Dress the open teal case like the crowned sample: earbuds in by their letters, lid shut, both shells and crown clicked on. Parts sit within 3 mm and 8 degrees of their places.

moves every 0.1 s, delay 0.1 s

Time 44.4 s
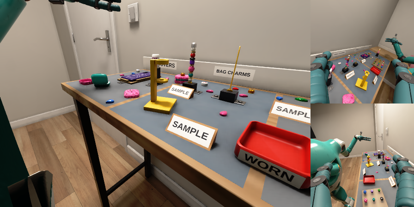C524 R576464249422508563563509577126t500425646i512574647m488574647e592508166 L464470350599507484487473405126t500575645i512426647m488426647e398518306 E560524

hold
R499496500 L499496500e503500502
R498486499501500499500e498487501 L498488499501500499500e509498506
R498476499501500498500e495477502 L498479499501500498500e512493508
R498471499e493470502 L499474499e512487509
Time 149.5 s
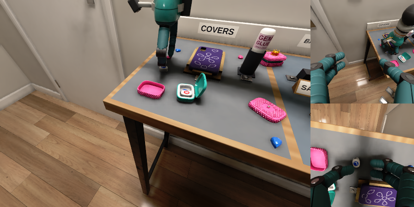C545 R508543330501600500520500598029t500476629i512523631m488523630e572475293 L441486326550564558576500435075t500546646i512455647m488455647e370471234 E494545

hold
hold
R499500498500499500500t500503500i500497500m500497500
R498501497t500503499i500498499m500499499
R498502496500498500500t500502500i500498500m500498500
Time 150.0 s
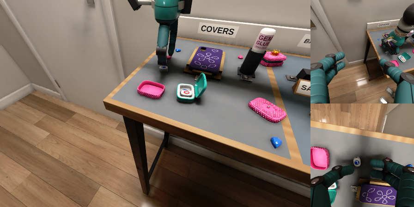C545 R508542329501600500520500598028t500477629i512522631m488522630e572474293 L441486326550564558576500435075t500546646i512455647m488455647e370471234 E494545

R498502495500496500500t500502500i500499500
R499503494500495501500t500503499i500498499m500498499
R499506495500494501500t500499500i500500501m500500501
R499507497500495500500t500499500
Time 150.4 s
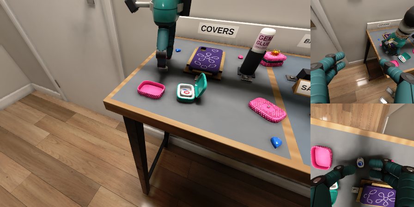C545 R507543327500600500515500599023t500480629i512520630m488520630e573475293 L440486326550564558576500435075t500546646i512455647m488455647e370471234 E494545

R499507499500497500500t500499501i500500501m500500501
R500507500
R501506500
R500504500
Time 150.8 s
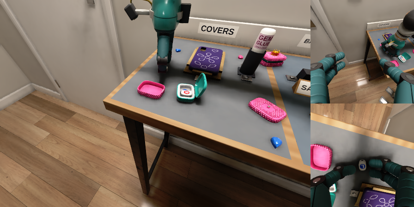C545 R507546326500600500510500600024t500479629i512520631m488520631e573476293 L441486326550564558576500435075t500546646i512455647m488455647e370471234 E494545

R500503500
hold
hold
Rt500504500i500495500m500495500
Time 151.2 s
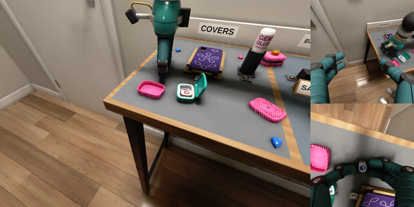C545 R507547326500600500510500600024t500479630i512520631m488520631e572477293 L441486326550564558576500435075t500546646i512455647m488455647e370471234 E494545

Rt500505500
Ri500494500m500495500
Rt500503500i500494500m500495500
Rt500503500i500494500m500495500
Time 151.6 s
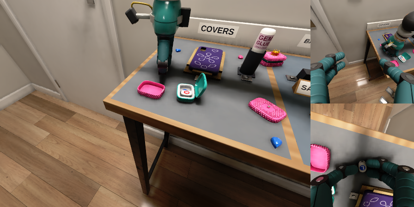C545 R507547326500600500510500600014t500484630i512515631m488515631e572477293 L441486326550564558576500435075t500546646i512455647m488455647e370471234 E494545

Rt500503500i500494500m500495500
Rt500504500i500494500m500495500
Rt500500499i500499499m500499499
Rt500503497i500498497m500498497
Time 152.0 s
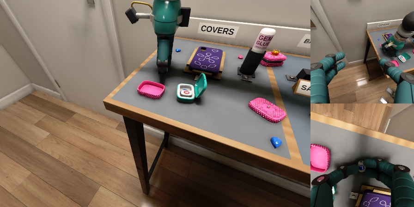C545 R507547326500600500510500600009t500485631i512510632m488511632e572477293 L441486326550564558576500435075t500546646i512455647m488455647e370471234 E494545

Rt500505496i500497497m500497497
hold
Ri500496498m500495498
hold
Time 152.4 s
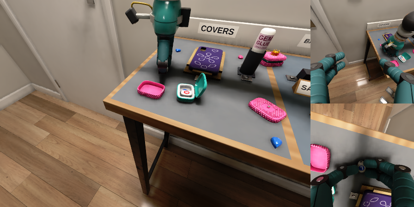C545 R507547326500600500510500600009t500485630i512510631m488512631e572477293 L441486326550564558576500435075t500546646i512455647m488455647e370471234 E494545

hold
R500495500
R500489499500501500500
R501484498501503500500
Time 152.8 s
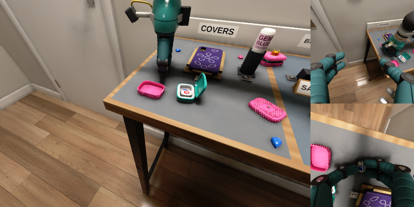C545 R507546326500600500510500600009t500485630i512510631m488512631e573477293 L441486326550564558576500435075t500546646i512455647m488455647e370471234 E494545

R503482495500504500500
R506482488500505500500
R509485482500505499500
R512491477
